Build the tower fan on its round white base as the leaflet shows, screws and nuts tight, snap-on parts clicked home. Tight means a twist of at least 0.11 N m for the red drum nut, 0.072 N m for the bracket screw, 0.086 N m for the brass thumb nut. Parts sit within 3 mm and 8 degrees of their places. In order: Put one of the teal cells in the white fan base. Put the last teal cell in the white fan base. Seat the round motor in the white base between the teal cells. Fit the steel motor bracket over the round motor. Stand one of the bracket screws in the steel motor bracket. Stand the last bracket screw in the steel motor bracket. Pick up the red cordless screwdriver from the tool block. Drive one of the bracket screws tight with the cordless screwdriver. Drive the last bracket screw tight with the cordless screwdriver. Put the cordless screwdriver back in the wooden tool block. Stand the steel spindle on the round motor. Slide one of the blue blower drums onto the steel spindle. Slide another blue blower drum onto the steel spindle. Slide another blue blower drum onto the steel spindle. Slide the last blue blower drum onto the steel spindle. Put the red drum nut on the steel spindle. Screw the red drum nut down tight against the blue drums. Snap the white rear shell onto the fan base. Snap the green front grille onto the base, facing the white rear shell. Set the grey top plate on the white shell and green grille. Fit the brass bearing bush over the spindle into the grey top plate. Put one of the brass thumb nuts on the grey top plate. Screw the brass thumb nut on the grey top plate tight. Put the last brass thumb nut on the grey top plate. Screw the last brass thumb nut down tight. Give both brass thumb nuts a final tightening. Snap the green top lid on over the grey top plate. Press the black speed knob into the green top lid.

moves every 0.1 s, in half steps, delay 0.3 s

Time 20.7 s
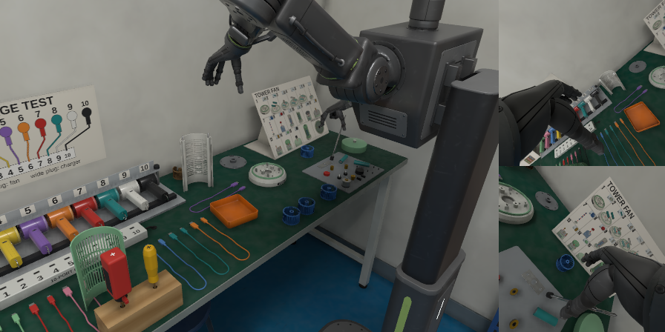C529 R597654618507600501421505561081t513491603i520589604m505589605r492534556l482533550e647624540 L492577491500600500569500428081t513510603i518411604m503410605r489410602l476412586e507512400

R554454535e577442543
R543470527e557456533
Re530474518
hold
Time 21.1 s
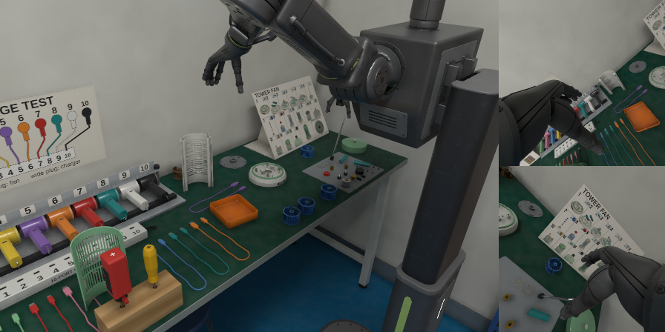C529 R602642621501600501427500569081t513491603i520589604m505589605r492534556l482533550e659618546 L492577491500600500569500428081t513510603i518411604m503410605r489410602l476412586e507512400

hold
hold
hold
R502500498
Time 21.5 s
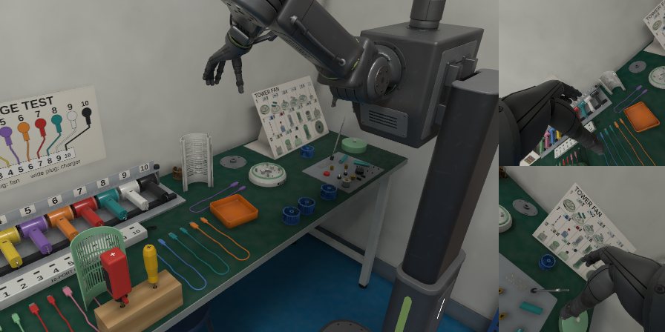C529 R608638624500600500428500569081t513491603i520589604m505589605r492534556l482533550e666612550 L493576491500600500569500428081t513510603i518411604m503410605r489410602l476412586e507512400

hold
hold
hold
hold
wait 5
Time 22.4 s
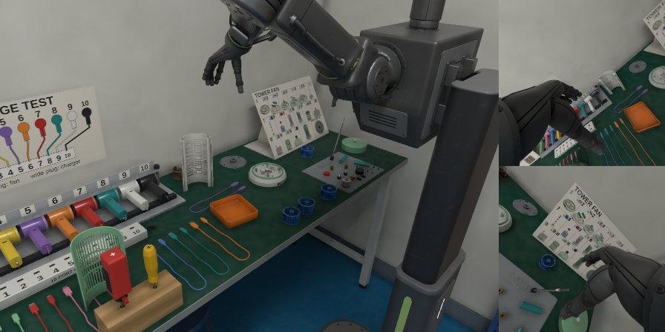C529 R608638624500600500428500569081t513491603i520589604m505589605r492534556l482533550e666612550 L492577491500600500569500428081t513510603i518411604m503410605r489410602l476412586e507512400

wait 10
R515512496494500517500t500509501i500492501m500495500e523494493
R523524495488500533500t500515501i500487501m500489500e532496484
R525534495486500535500t500515501i500487501m500488500
R517536496491500525500t500513500i500489500m500488500
R506536497494500513500t500513500i500489500m500488500
R498536496t500506500i500490500m500488500
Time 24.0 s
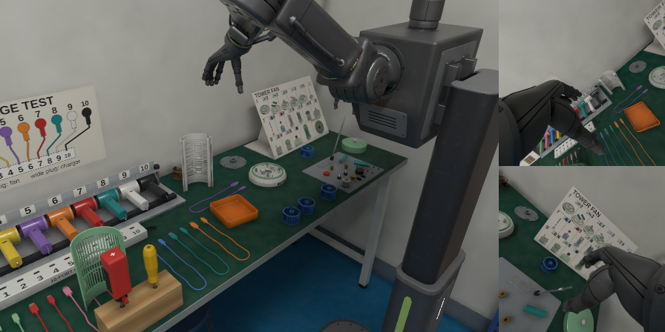C529 R609641624490599496428496569066t513501604i520578605m505581605r492534556l482533550e669612549 L492577491500600500569500428081t513510603i518411604m503410605r489410602l476412586e507512400

R495538495t500505500i500491500m500489500
R495536495t500503500m500495500
R495536495t500503500m500496500
R495534493t500499500i500498500m500499500
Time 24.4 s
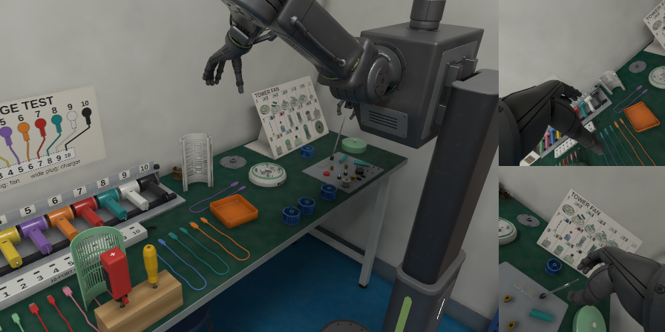C529 R610647623482598493428492569040t513514605i520565606m505566605r492534556l482533550e669613546 L493577491500600500569500428081t513510603i518411604m503410605r489410602l476412586e507512400

R496524496t500507499i500495499m500495499r500500499l500500499
Rt500502500i500499500m500499500l500501500
R500504498t500506499i500498499m500497499
Rt500499500i500502500m500502500l500500501
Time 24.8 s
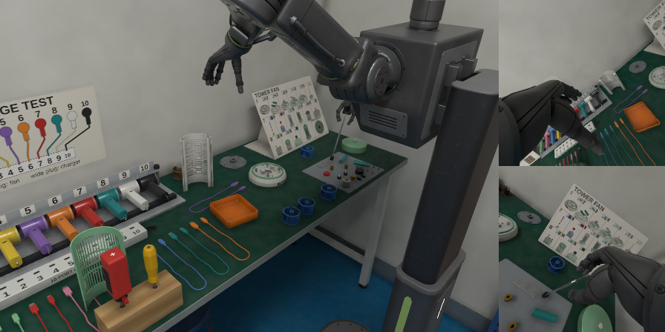C529 R609653623482598492428492569033t513516605i520561606m505561605r492534556l482533550e668615545 L493577491500600500569500428081t513510603i518411604m503410605r489410602l476412586e507512400

hold
hold
Rt500504500i500496500m500496500
hold
Ri500496500l500500499
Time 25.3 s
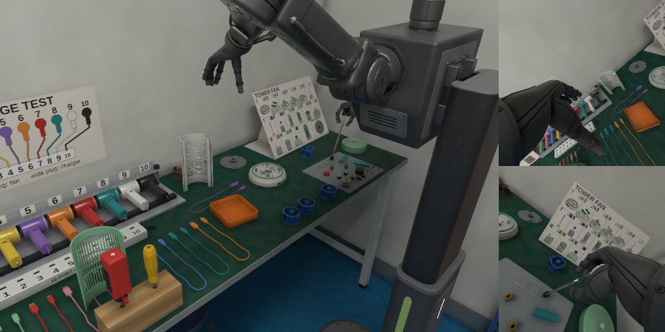C529 R609654623482598493428492569027t513520604i520559605m505560605r492533555l482533550e667615545 L492577491500600500569500428081t513510603i518411604m503410605r489410602l476412586e507512400

Rt500503500i500496500m500496500
Rt500503500i500496500m500496500
Ri500496500m500496500r500500501
Rt500503500i500496500m500496500
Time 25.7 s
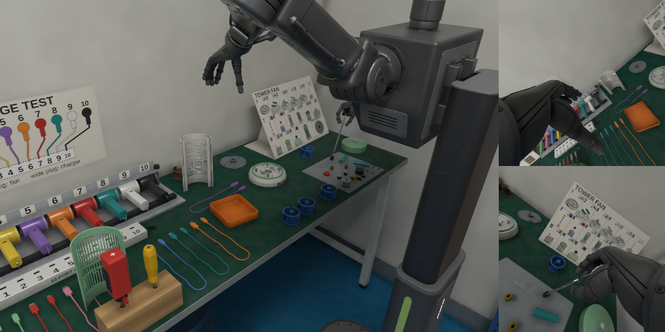C529 R609654623482598493428492569020t513523604i520556605m505556605r492533555l482533550e667615545 L492577491500600500569500428081t513510603i518411604m503410605r489410602l476412586e507512400

Rt500503500i500496500m500496500
Rt500503500i500495500m500496500
Rt500503500i500495500m500496500
Rt500503500i500495500m500496500
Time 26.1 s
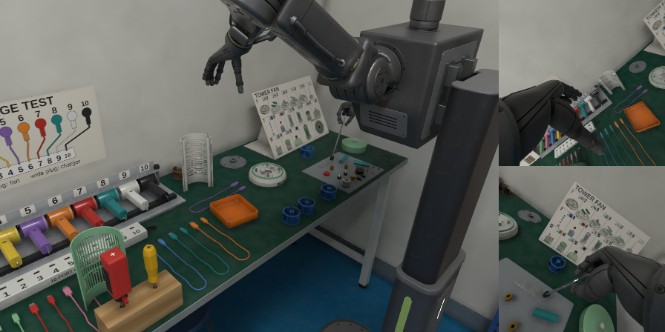C529 R609654623482598493428492569012t513526604i520551605m505551605r492533556l482533550e667615545 L492577491500600500569500428081t513510603i518411604m503410605r489410602l476412586e507512400

Rt500503500i500495500m500496500
Rt500503500i500496500m500496500
Rt500504500m500496500
hold
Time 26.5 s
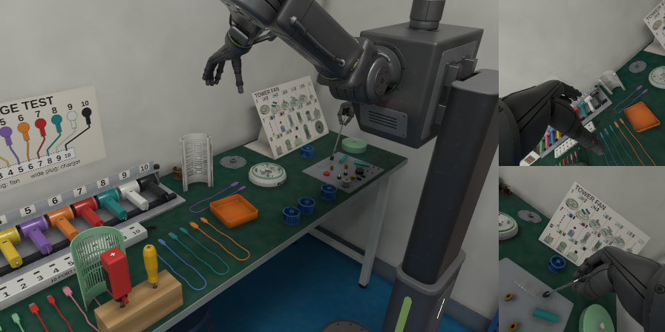C529 R609654623482598493428492569003t513530604i520545605m505546605r492533556l482533550e667615545 L492577491500600500569500428081t513510603i518411604m503410605r489410602l476412586e507512400

Rt500501500i499497499m500500499
Rt500503499i499496499m500499499r500501498l500500499
Rr500500498l500500498
Rt500504499i499496499m500498500r500500497
Rl501501498
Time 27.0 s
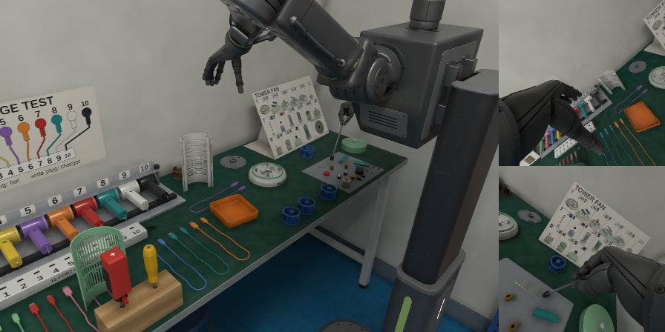C529 R609654623482598493428492569000t513532605i520542606m505543605r492533556l482533550e667615545 L492577491500600500569500428081t513510603i518411604m503410605r489410602l476412586e507512400

Rm500498499r500500498
Rr500501498
Rl500500499
hold
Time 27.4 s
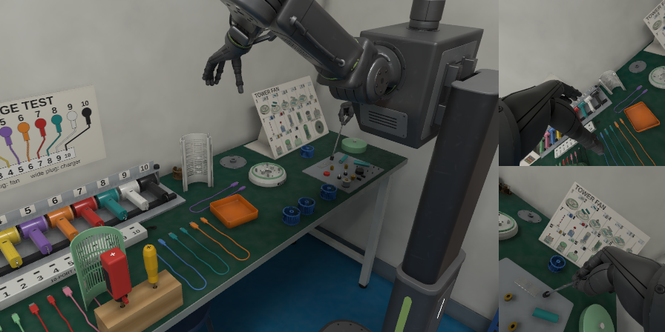C529 R609654623482598493428492569000t513533604i519539604m505543605r492534553l482533548e667615545 L492577491500600500569500428081t513510603i518411604m503410605r489410602l476412586e507512400

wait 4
R498498498
R493498495502500496500
R489496495505500495500
R487496492505500491500
R485496492505502491500
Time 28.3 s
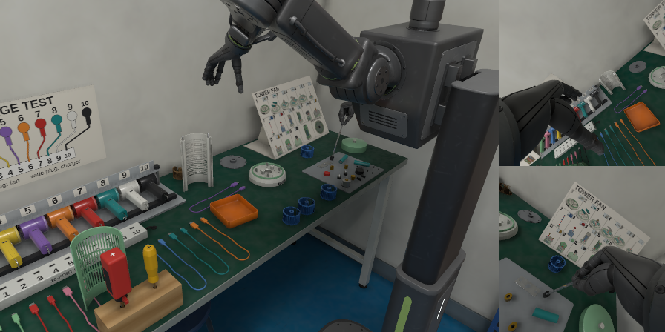C529 R609654623482598493428492569000t513533604i519538604m505543605r492534551l482534546e667615545 L493577491500600500569500428081t513510603i518411604m503410605r489410602l476412586e507512400

R485496492503502490500
R485496492503500490500
R487498492503500490500
R487498492505500491500
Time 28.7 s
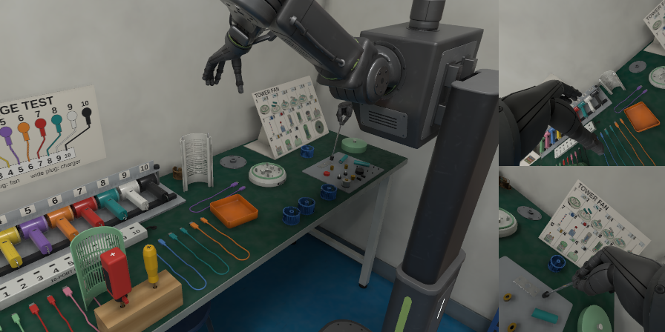C529 R606654622487599495428494569000t513533604i519539604m505543605r492534551l482534546e667616545 L492577491500600500569500428081t513510603i518411604m503410605r489410602l476412586e507512400

R485498492505500493500
R485498492505500493500
R485498492503500490500
R485498492503500490500
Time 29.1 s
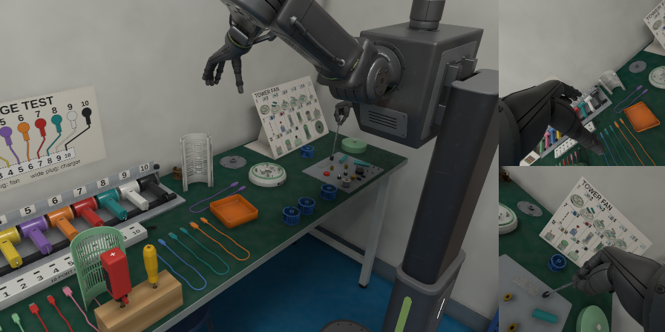C529 R604653621492600497428496569000t513533604i519539604m505543605r492534551l482534546e666616545 L492577491500600500569500428081t513510603i518411604m503410605r489410602l476412586e507512400

R487498492503500490500
R491498495
hold
hold
